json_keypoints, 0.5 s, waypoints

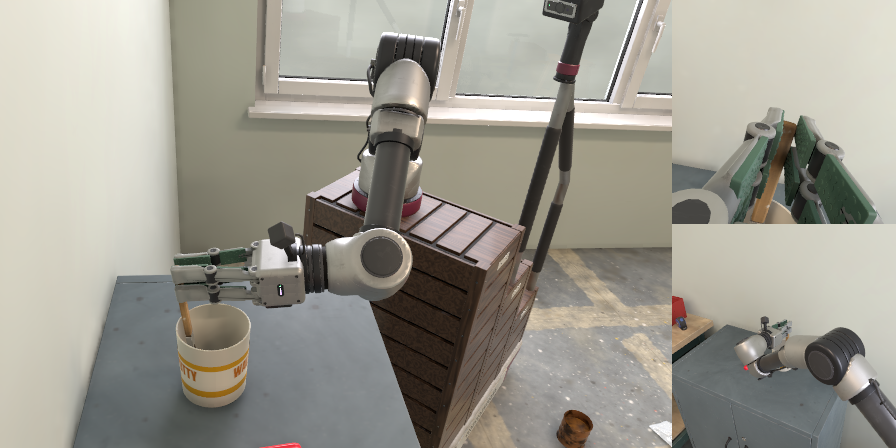R 1043 53 1091, 63 -76 -13, -77 -64 1, 13. Camera 1455 523 1536, -74 -46 -50, -57 81 10
{"arm": {"points": [966.6, 144.5, 1106.2, 1055.4, 63.6, 1090.9, 1029.9, 42.3, 1091.4]}}

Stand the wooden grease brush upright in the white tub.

{"arm": {"points": [966.2, 144.5, 1071.0, 1049.9, 59.4, 1055.1, 1034.5, 46.6, 1055.4]}}
